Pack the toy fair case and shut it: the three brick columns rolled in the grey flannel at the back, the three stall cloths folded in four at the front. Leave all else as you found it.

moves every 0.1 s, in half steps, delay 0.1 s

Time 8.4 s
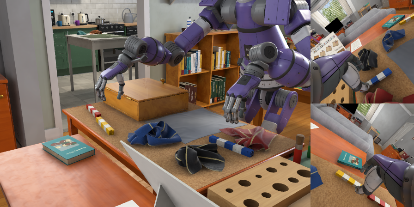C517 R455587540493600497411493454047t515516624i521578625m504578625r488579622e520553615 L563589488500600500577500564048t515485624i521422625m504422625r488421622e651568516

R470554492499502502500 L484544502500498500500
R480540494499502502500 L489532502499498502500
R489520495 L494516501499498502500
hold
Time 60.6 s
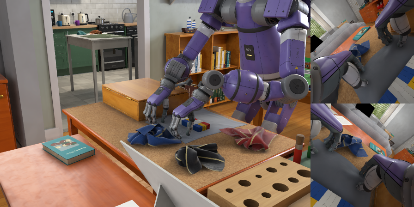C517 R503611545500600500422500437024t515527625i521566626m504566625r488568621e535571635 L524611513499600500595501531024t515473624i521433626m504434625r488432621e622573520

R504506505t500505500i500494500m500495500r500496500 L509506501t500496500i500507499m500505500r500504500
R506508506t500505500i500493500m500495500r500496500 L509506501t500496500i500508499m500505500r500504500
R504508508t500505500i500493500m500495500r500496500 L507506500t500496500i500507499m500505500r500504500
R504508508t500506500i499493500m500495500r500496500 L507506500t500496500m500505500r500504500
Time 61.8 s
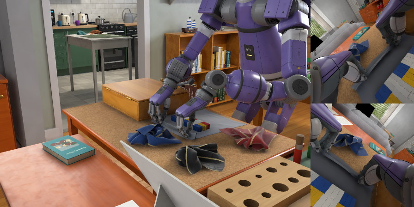C517 R505611546500600500422500437000t515539625i522554627m504550626r487551622e536572637 L527611514499600500595500531000t516461626i522448626m503451626r487447621e625573520

Rt506544474i496471485m501488492 Lt501483494i499512496m501505497r500505500
Lt502478491i498515494m501506496
R498506503
Rt505542475
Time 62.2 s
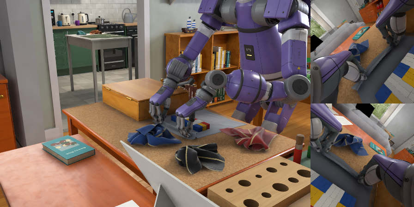C517 R505611547500600500422500437000t516541625i522553626m507550625r487547622e536572637 L527611514500600500595500531000t515460625i521447626m504452625r487453621e625573520

Li500515494
hold
hold
hold
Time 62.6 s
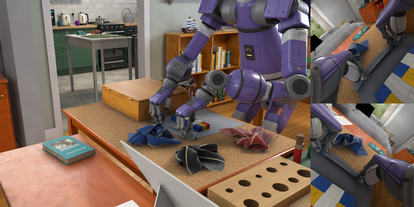C517 R505611547500600500422500437000t517541625i523553626m507550625r487547622e536572637 L527611514500600500595500531000t516460625i522447626m504452625r487453621e625573520

hold
R501502503499500502500 L503500499499500502500
R505496503498502503500 L506494502497500505500
R508486506497502508500 L509486504494500508500t501479492
R512478508495502511500 L510480507492500509500
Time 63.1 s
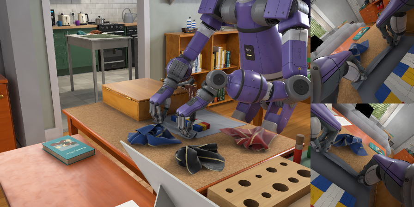C517 R506610547498600498422498438000t517541625i523553626m507550625r487547622e537572638 L528610514498600499595503531000t516460625i522447626m504452625r487453621e627573521

R513478509491502513500 L513478509491500511500
R513478509491502513500 L513476509491500513500
R515480510491500513500 L515478510491500513500
R515478510491500513500 L517480511491500513500
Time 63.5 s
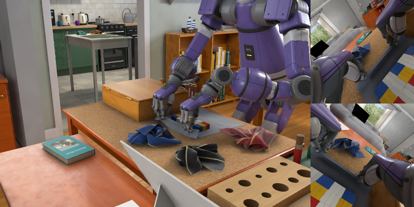C517 R508606548489599493422487439000t517541625i523553626m507550625r487547622e539574642 L530605516489599492594513531000t516460625i522447626m504452625r487453621e633574522

R518482512491500513500 L518484512491500513500
R520484513491500513500 L518484512490500515500
R522488515490500515500 L520488513490500515500
R522490515490500515500 L524490514490500515500
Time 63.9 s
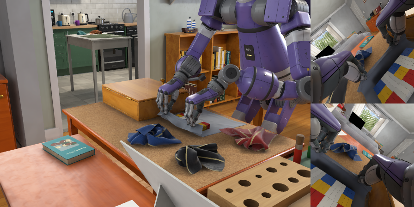C517 R512602551479597486424475440000t517541625i523553626m507550625r487547622e543575648 L534602518479597486592524529000t516460625i522447626m504452625r487453621e641575525

R523492516490500515500 L524492514490500515500
R523494516491500513500e516502530 L523494516490500515500
R525498517491500513500m498489494 L523498516491500513500
R524502518491500513500 L525502517491500513500
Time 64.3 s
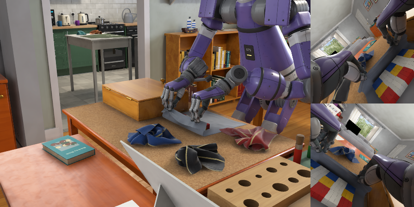C517 R516600554469593479427463442000t517541625i523553626m507549624r487547622e547576654 L538600521469593479589536527000t516460625i522447626m504452625r487453621e650576531

R524506518491500513500 L525504517491500513500
R523506516491500513500 L525506517491500513500
R523508516491500513500 L523508516492500512500
R523510516494500513500 L523510516492500512500e536498536
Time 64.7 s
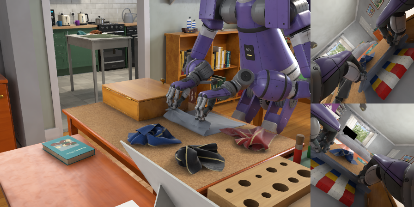C517 R521600557461588474431453445000t516541625i522553626m505549624r487547622e552576660 L543600524460588473585546525000t516460625i522447626m504452625r487453621e658575538

R522514515494500513500 L522514515492500512500e534496540
R520514513493500510500 L520514513493500510500e530496542
R518514512494500508500 L517514511493500507500e524496540
R513510509497500505500 L513512509497500505500
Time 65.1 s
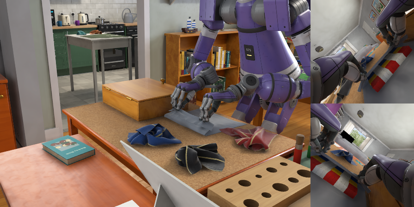C517 R525603560454583469435445448000t516541625i522553626m505548624r487547622e557577664 L547602527454583469582553522000t516460625i522447626m504452625r487453621e665575546

R507504504498500503500 L507506504498500503500
hold
R500502500 L500500500
hold
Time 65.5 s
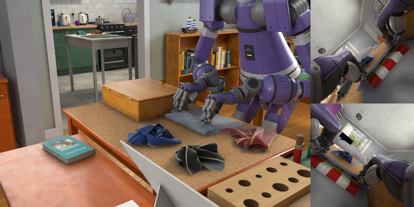C517 R526604560452582468436443448000t516541625i522553626m505548624r487547622e558577664 L548604528452582468581555521000t516460625i522447626m504452625r487453621e666574549

Rt505541476i496472486
Rt503530484i497481491m499496497r500505501 Lt500487495i498509497m500500499r500496501
Rt500507496i498498498m499507500r500512501 Lt499501498i499497499m500490500r500492500
Rt499490499i499512500m499514501r500515501 Lt499510499i499488500m500484501r499480502
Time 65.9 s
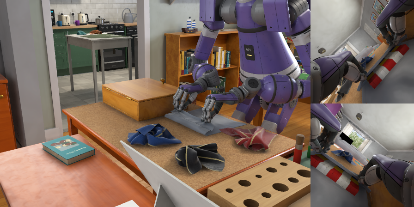C517 R526604560452582468436443448000t516542624i521554627m504549623r487551622e558577664 L548604528452582468581555521000t516460625i522447627m504450625r487450622e666574549

Rt499486500i499512499m500516502r500510499 Lt499512499i499489498m500485500r500485501
Rt500484500i500512498m500513501r500508499 Lt500512500i499489499m500490500r500491499
Rt500492500i500505499m500505500 Lt500505500i500496499m500497500r501498498
Rt500499500i500501500m500501500
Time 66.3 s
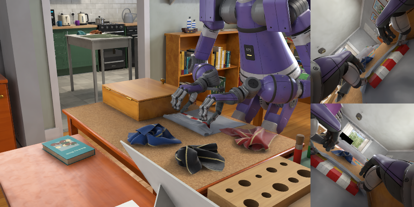C517 R526604560452582468436443448023t515528624i521566625m504566625r487564621e558577664 L548604528452582468581555521022t515472624i521435625m504435625r487435621e666574548

Rt500501501i500499501 Lr500499500
hold
Ri500499500
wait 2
R498498499503498495500 L497498501503500495500
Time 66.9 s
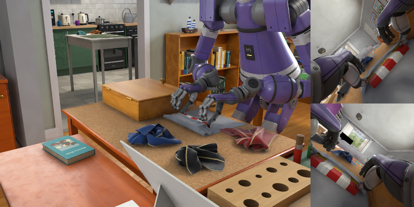C517 R526604560452582468436443448021t515529625i521565625m504565625r487565621e558577664 L548604528452582468581555521021t515471624i521435625m504435625r487435621e666574548

R496494495508496491500 L494494498508500488500
R494490491513494485500 L491490499512500482500
R495488489516494480500 L488490499515500478500
R495486489520492477500 L488488499517502475500
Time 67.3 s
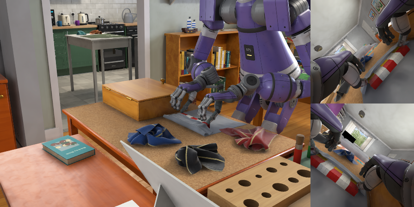C517 R526603559460587473434452443021t515529625i521565625m504565625r487565621e554576662 L547602528460588473585546524021t515471624i521435625m504435625r487435621e661575540

R495486489521492476500e456494468 L488488499515502474500
R493488488518492476500 L488488499516502472500
R494492491518492476500 L489492502517502475500
R496494492518490476500 L489492502517500475500
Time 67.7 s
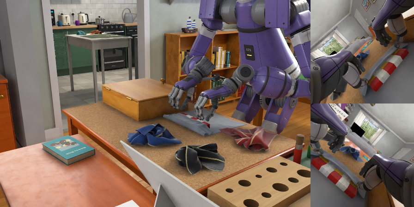C517 R525601558477596484431472434021t515529625i521565625m504565625r487565621e546575656 L545601528477596484592527528021t515471624i521435625m504435625r487435621e651575530

R496496492518490476500 L489496502517500475500
R496498492517492475500 L489498502517500475500
R494500494517492475500 L490500501517500475500
R496502495517492475500 L490500501518500476500
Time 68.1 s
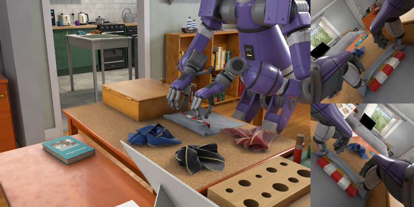C517 R525600557494600495432493427021t515529625i521565625m504565625r487565621e540573649 L544600529494600495595507529021t515471624i521435625m504435625r487435621e639576527

R496500495517492475500 L490500501518500476500
R497502493515492478500 L492502502515500478500
R497504493511494483500 L492504502511500483500
R498508496508496488500 L496508499507500490500
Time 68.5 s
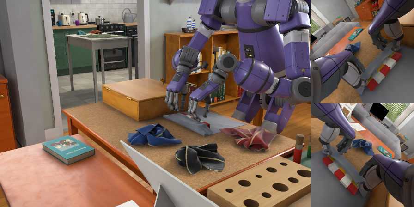C517 R525600556511599507437512423021t515529625i521565625m504565625r487565621e536571643 L543600530511599507595488529021t515471624i521435625m504435625r487435621e630576525

R498510499504498493500 L498510499504500493500
R500510500 L500512500
R500508500 L500508500
L500504500
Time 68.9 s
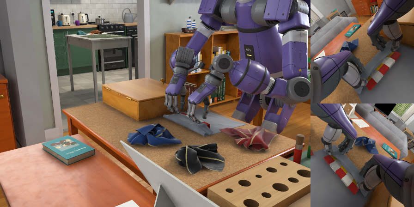C517 R525602556515598510438517423021t515529625i521565625m504565625r487565621e535571643 L542602530515598510594483529021t515471624i521435625m504435625r487435621e628576525

R500502500
hold
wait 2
R500502500 L500502500
hold
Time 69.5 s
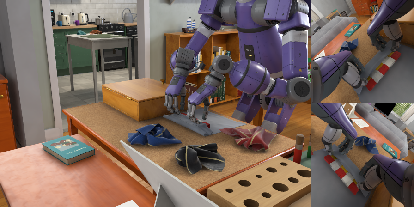C517 R525603556515598510438517423021t515529625i521565625m504565625r487565621e536571643 L542603530515598510594483529021t515471624i521435625m504435625r487435621e629576525

R502502501 L502504501
R502502501
L500502500
R500504500 L500502500
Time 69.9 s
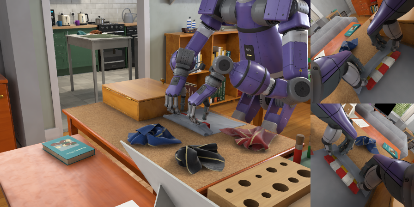C517 R525603556515598510438517423021t515529625i521565625m504565625r487565621e536572643 L542603530515598510594483529021t515471624i521435625m504435625r487435621e629576525

hold
hold
hold
R502500501 L502502501
R507500504 L507502504
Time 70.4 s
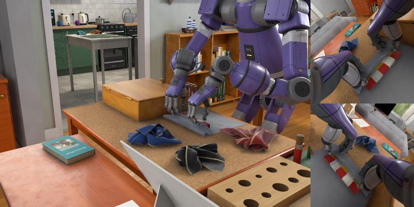C517 R525604556515598510438517423021t515529625i521565625m504565625r487565621e536572643 L543604530515598510594483529021t515471624i521435625m504435625r487435621e629576525

R512502508 L512502508
R512502508 L512502508
R512504508 L512504508
R512502508 L512504508
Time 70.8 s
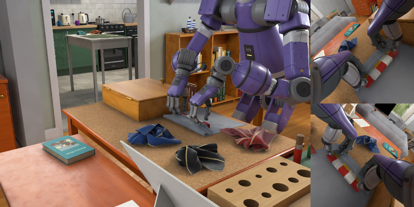C517 R527604557515598509438517423021t515529625i521565625m504565625r487565621e537572645 L545604532515598510594483529021t515471624i521435625m504435625r487435621e632576526

R512502508 L512504508
R511500509 L512502508
R512502508 L512504508
R512502508 L512504508
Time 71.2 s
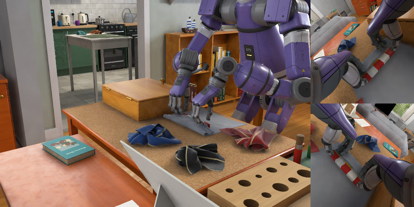C517 R530604559515598510438517423021t515529625i521565625m504565625r487565621e538573646 L547605533515598510594483529021t515471624i521435625m504435625r487435621e634576527

R508502506 L510502507
hold
R502500501
hold
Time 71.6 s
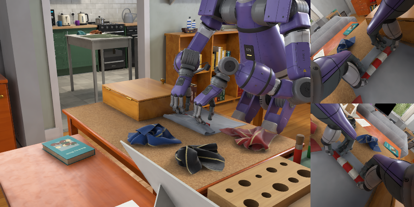C517 R531604560515598510438517423021t515529625i521565625m504565625r487565621e539573647 L548605534514598510594483529021t515471624i521435625m504435625r487435621e635576527

hold
R498498499 L498498499
R497494498 L497494498
R493492496 L493492496
R493492493 L490490493
R488494489 L487492491
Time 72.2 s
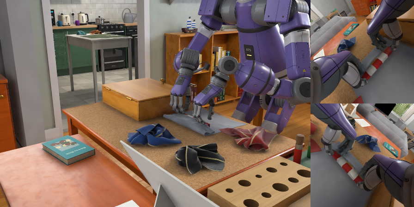C517 R530603559515598510438517423021t515529625i521565625m504565625r487565621e538573646 L548604534515598510594483529021t515471624i521435625m504435625r487435621e634576526

R483498489 L485496490
R483502489 L485500490
R487504491 L484504492
R490506493 L489508495
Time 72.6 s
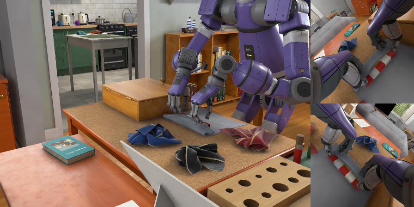C517 R527603557515598510438517423021t515529625i521565625m504565625r487565621e537572644 L545603531515598510594483529021t515471624i521435625m504435625r487435621e631576526

R493508496 L495508497
R497508498 L499508497
R500506500 L500506500
hold
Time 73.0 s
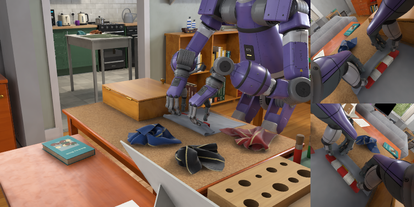C517 R526605556515598510438517423021t515529625i521565625m504565625r487565621e537572644 L544605531515598510594483529021t515471624i521435625m504435625r487435621e631576526

R500502500
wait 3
L500502500m501499500
R500502500 L500504500
R500504500
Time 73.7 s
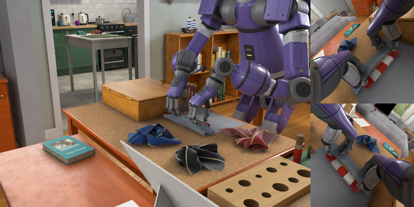C517 R526605556515598510438517423021t515529625i521565625m504565625r487565621e537572644 L543605531514598510594483529021t515471624i521435625m504436625r487435621e631576526

L500504500i500500501
R502504501
Lm499498501
hold
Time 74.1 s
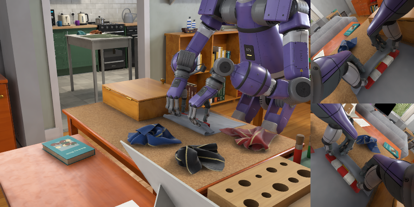C517 R526605556514599509438516423020t515529625i521564625m504565625r487565621e537572644 L543605531514599510594484529020t515471624i521436625m504436625r487435621e631576526

hold
Ri501500500 Lm500498501
Rm499500501
hold
Ri500501501
Rm500501501 Lm500497502
Li500498501
Rm500502501
hold
Ri500502500 L502504501i500498500
R505504503 L505504503
R508504506 L508504506
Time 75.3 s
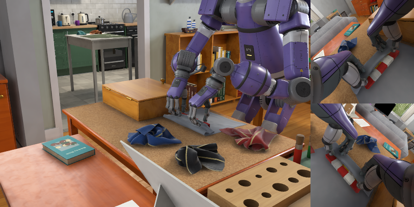C517 R526605556514599509438516423020t515529625i521564626m504564625r487565621e537572644 L543605531514599510594484529021t515471624i521435626m504435626r487435621e631576526

R512502508 L512502508m499497501
R511502509 L513502506
R511502509m501501500 L513502506
R512502508m501501500 L512502508i500501499m500499500
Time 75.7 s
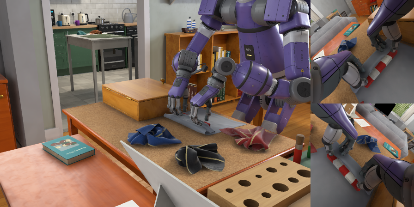C517 R528605558514599509438516423021t515529625i521566626m504565626r487565621e538573646 L545605532514599510594484529022t515471624i521434626m503434626r487435621e633576526

R512502508 L512502508i500501500
R512502508i500499499 L512502508i500501500m501501500
R512500508 L512500508
R510500507 L510500507
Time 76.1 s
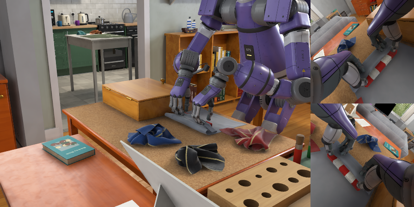C517 R530605559514599509438516423021t515529625i521565625m505566625r487565621e539573647 L548605534514598510594483529022t515471624i521435626m504434626r487435621e635577527

R507500504 Lm500501500
Ri500500501m499500500
Rm499499500
hold
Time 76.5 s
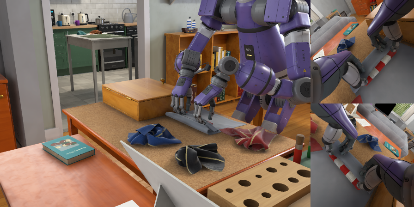C517 R532605560514598510438517423021t515529625i521565626m504566625r487565621e540573647 L549605534515598510594483529021t515471624i521435626m504435626r487435621e635577527

hold
hold
R498498499t500506500i500494500m500495500r500495500 L500496500t500496501i500506500m500506500r500505500
R498494499 L500494500
R498490496499500502500t500506500i500493500m500494500r500495500 L497490501499500502500t500496500i500506499m500506499r500505500
